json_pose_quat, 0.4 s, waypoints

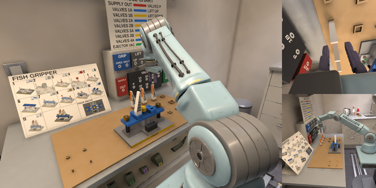R 653 -308 150, -1 0 -100, -100 -1 1, 33. Base. Camera -29 252 410, 76 -53 -37, -59 -80 -6
{"arm": {"position": [0.653, -0.308, 0.150], "rotation": [0.003, 0.712, -0.703, -0.001], "gripper": 0.033}, "base": [0.000, 0.000, 0.000]}

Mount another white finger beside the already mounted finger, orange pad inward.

{"arm": {"position": [0.650, -0.307, 0.108], "rotation": [0.003, 0.711, -0.703, 0.001]}}
